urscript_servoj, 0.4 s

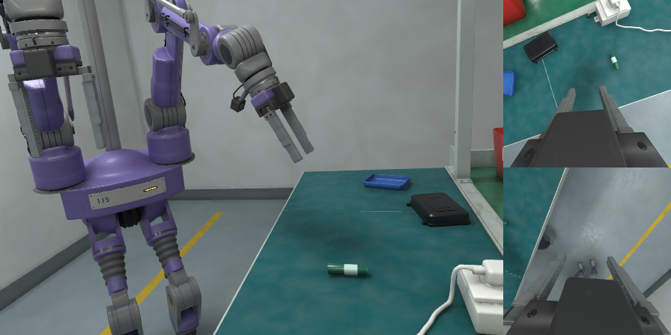R joints -2 38 73 0 82 22, 607 -154 284, 0 0 -100, -34 -94 0, 80. L joints 1 26 103 -17 61 34, 621 252 192, 36 27 -89, 50 -87 -6, 46. Torso joints 284. Camera 1235 -172 365, -86 44 -25, 47 87 -11
servoj([-0.0358, 0.6707, 1.2659, -0.0030, 1.4328, 0.3793]) # right
rq_move(0) # right
servoj([0.0195, 0.4585, 1.7952, -0.3053, 1.0640, 0.5875]) # left
rq_move(108) # left
set_torso([0.284])

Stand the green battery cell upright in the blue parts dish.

servoj([-0.0317, 0.6770, 1.2599, -0.0052, 1.4361, 0.3780]) # right
servoj([-0.0878, 0.7065, 1.8165, -0.4934, 1.0539, 0.8992]) # left
